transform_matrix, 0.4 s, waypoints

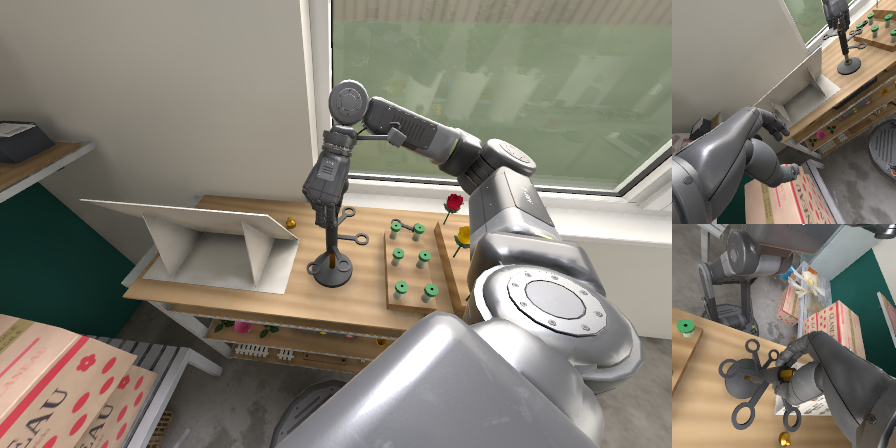R 354 -249 236, 11 -10 -99, -49 86 -14, 19, tips 14 29 124, 24 62 125, 7 66 125, -10 43 56, -22 42 51. L 313 300 401, 0 0 -100, -71 71 0, 46, tips 15 -16 124, 24 -77 126, 6 -77 125, -10 -40 66, -22 -39 60. Base. Head -35 47. Camera 57 -45 590, 56 -40 -73, -58 -82 0
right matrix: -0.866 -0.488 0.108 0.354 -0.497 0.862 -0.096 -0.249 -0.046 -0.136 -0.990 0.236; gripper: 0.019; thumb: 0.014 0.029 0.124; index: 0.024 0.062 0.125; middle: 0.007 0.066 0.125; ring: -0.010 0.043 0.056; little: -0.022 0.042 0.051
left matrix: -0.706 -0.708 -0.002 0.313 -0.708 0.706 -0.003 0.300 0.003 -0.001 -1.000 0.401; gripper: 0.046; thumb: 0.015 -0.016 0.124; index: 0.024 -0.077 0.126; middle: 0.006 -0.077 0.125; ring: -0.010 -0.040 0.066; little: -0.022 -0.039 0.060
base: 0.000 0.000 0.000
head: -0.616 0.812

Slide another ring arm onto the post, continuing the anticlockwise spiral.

right matrix: -0.866 -0.488 0.108 0.354 -0.498 0.862 -0.096 -0.249 -0.046 -0.137 -0.990 0.236; gripper: 0.022; thumb: 0.014 0.028 0.124; index: 0.024 0.063 0.125; middle: 0.007 0.067 0.125; ring: -0.010 0.044 0.055
left matrix: -0.706 -0.708 0.000 0.313 -0.708 0.706 -0.002 0.300 0.001 -0.001 -1.000 0.401; thumb: 0.015 -0.016 0.125; middle: 0.006 -0.078 0.126; little: -0.021 -0.039 0.060
base: 0.000 0.000 0.001
